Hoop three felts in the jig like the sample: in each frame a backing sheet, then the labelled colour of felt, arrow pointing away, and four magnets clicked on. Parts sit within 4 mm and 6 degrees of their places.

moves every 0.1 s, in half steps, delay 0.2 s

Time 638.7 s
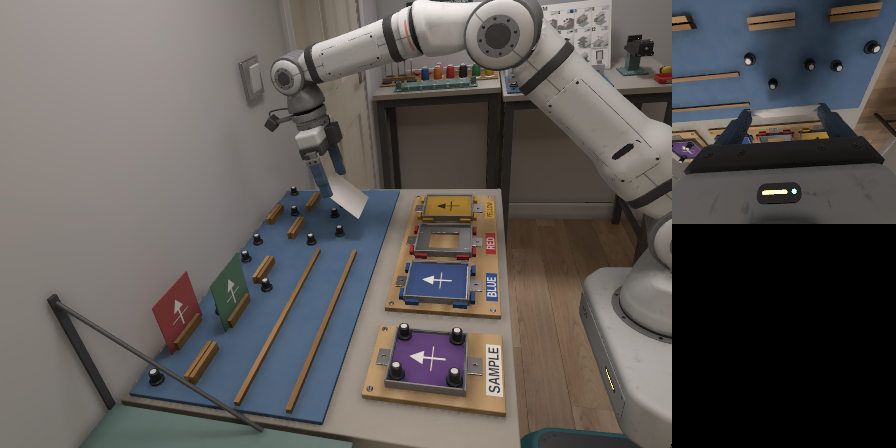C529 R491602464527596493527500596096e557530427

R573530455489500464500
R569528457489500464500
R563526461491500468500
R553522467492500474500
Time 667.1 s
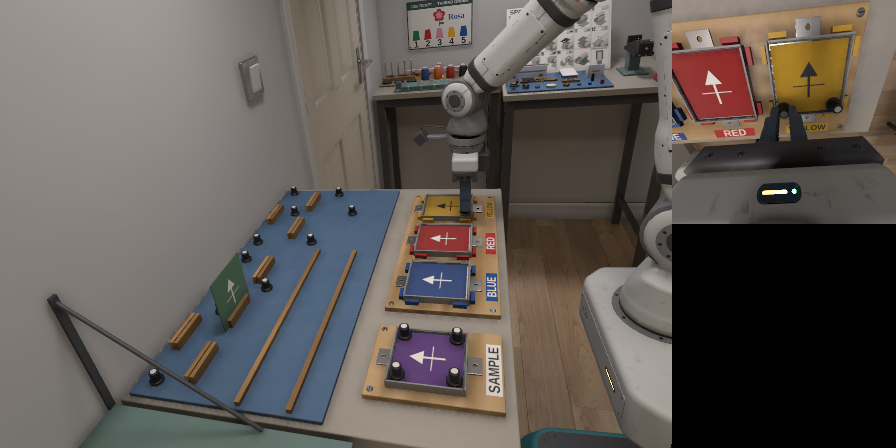C529 R553621463500600499526501596013e605504412

hold
R500506500500500500519
hold
hold
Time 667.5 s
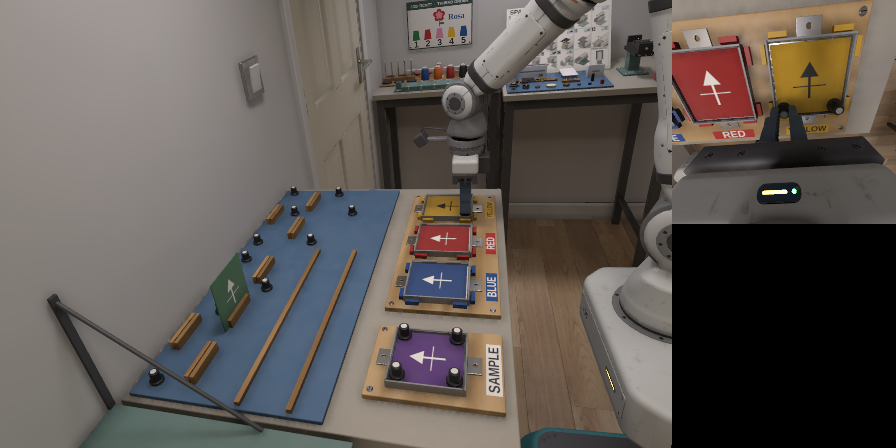C529 R553622463500600499526501596013e604504412

hold
hold
R500498500
R496488504
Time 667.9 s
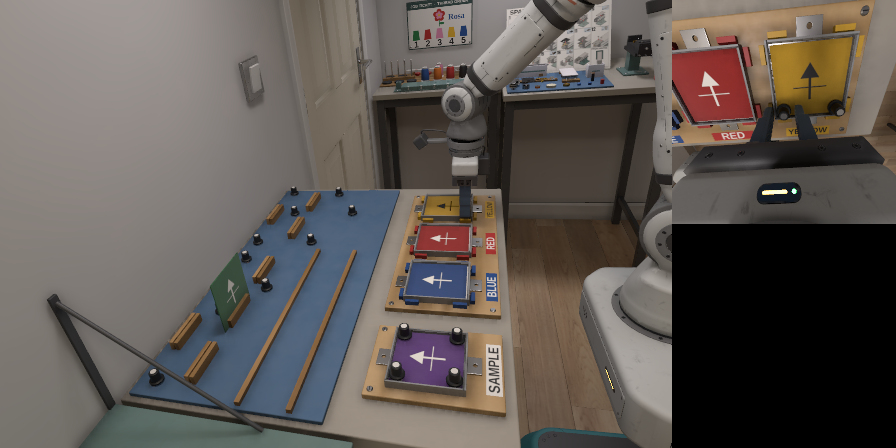C529 R553623463500600499526501596032e604504412

R488466508
R470462521
R447478537
R427496551
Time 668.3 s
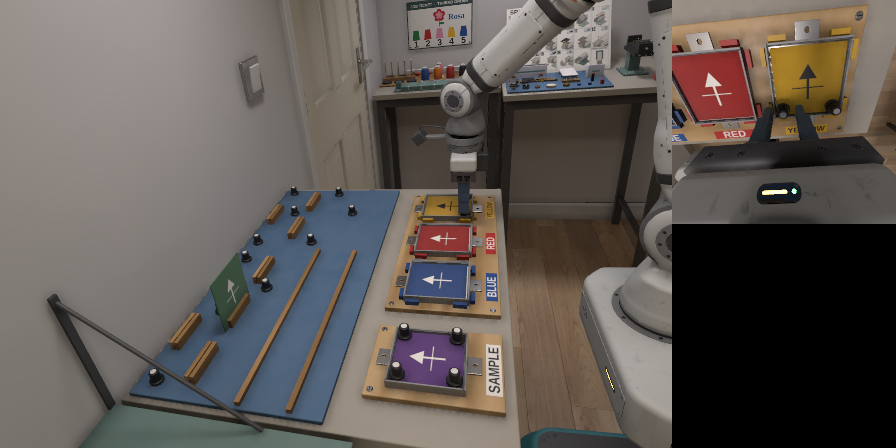C529 R552620464500600499526501596032e605504412

R417500557
R417500559
R417500559
R415500561
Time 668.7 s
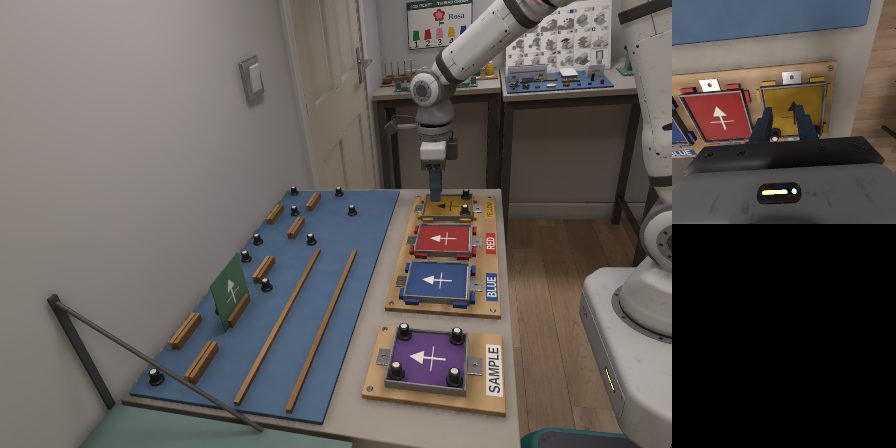C529 R535617475500600499526501596032e592510423

R415500561
R417500559
R417500559
R415500559
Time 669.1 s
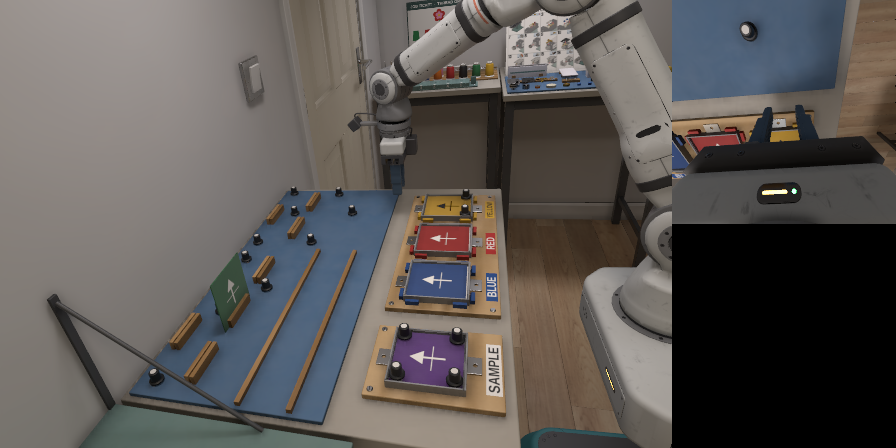C529 R519617487501600499526501596032e581516431

R417502559
R423502553
R431502547
R441504541
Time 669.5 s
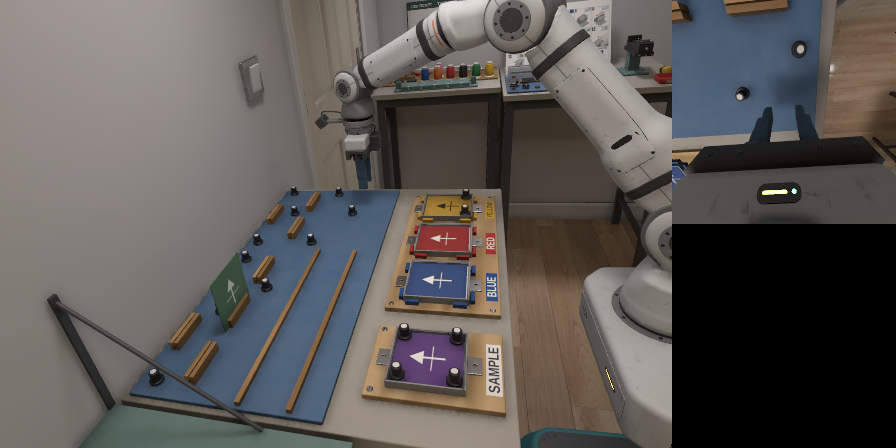C529 R499617501501600499526501596032e565533444

R453506533
R470504521
R488500510
hold
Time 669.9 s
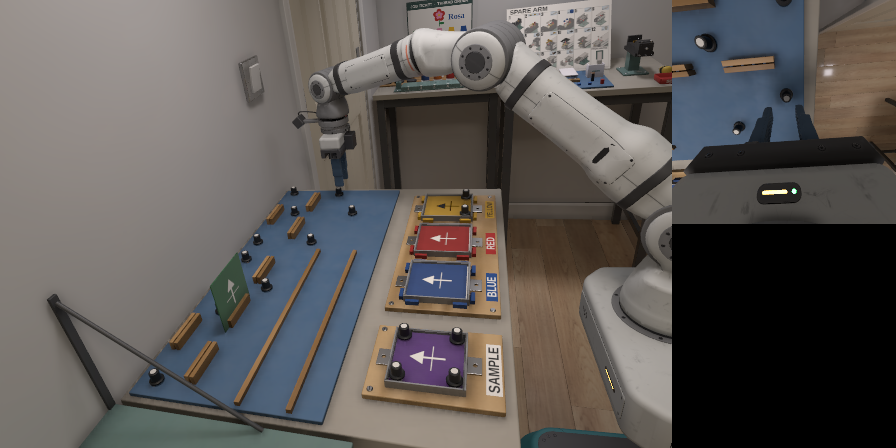C529 R487618509500600499526501596032e557545450

hold
hold
hold
R500514500
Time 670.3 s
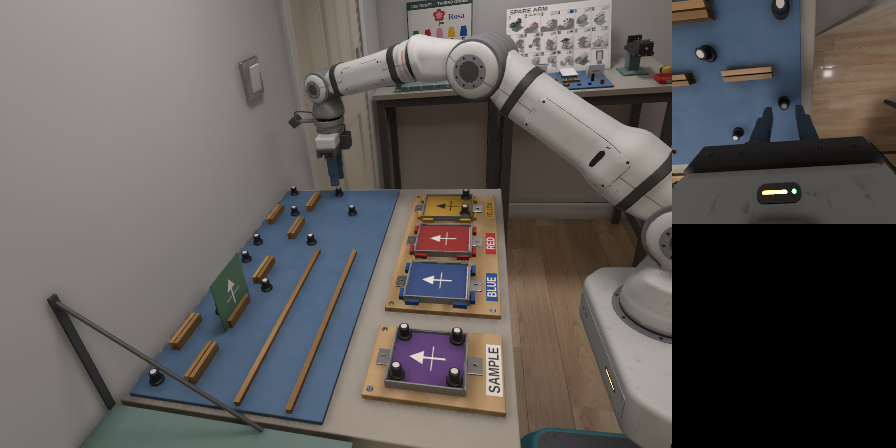C529 R486618510500600499526501596032e556546450

R500530500502500500500
R500534502
R500526500
R500514500
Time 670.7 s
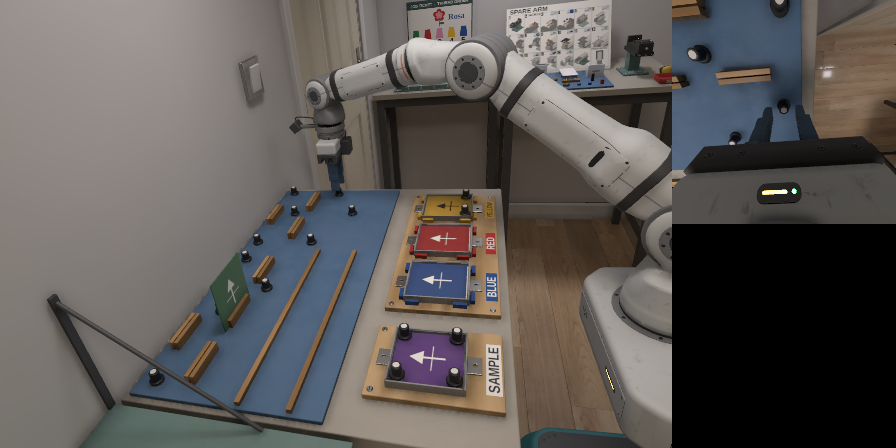C529 R486623510500600500526500596032e556546451

hold
hold
hold
R500500500500500500468
hold
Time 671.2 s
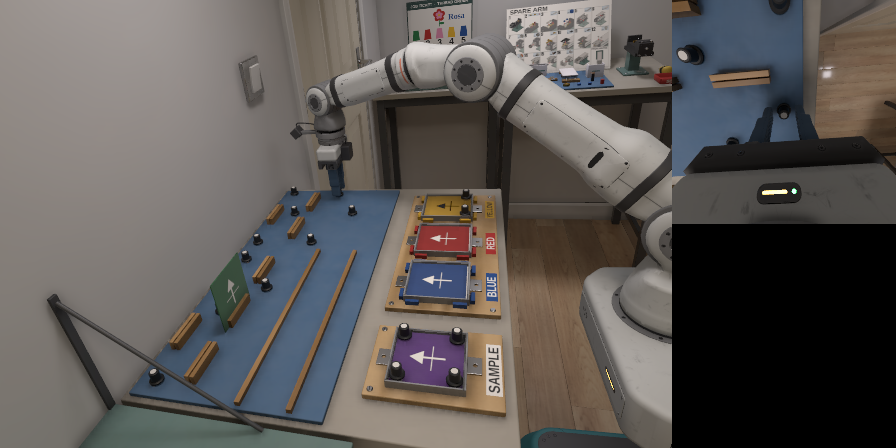C529 R486625510500600500526500596032e556547451

hold
hold
hold
hold
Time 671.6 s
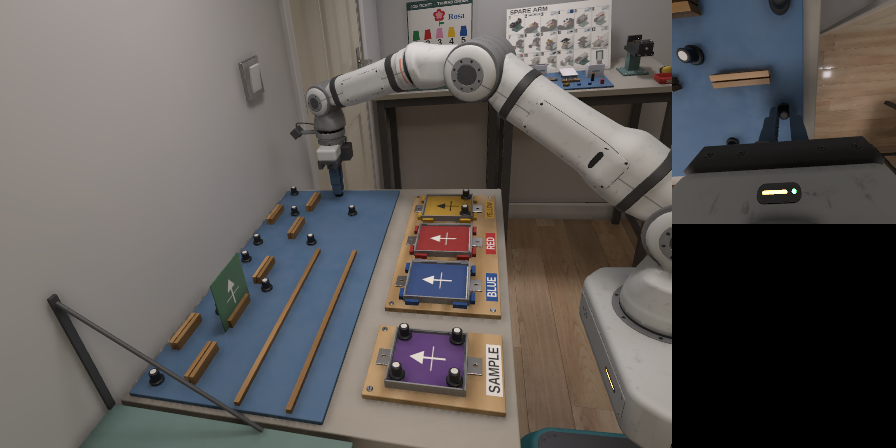C529 R486625510500600500526500596014e556547451

R504484498
R508460496
R528452488
R558464475
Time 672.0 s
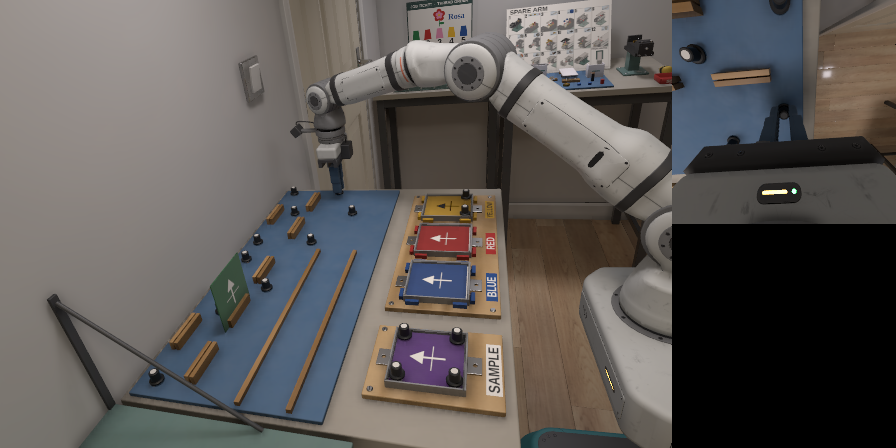C529 R487621509500600500526500597013e557545450

R583480463
R593490458
R597498458
R599500458
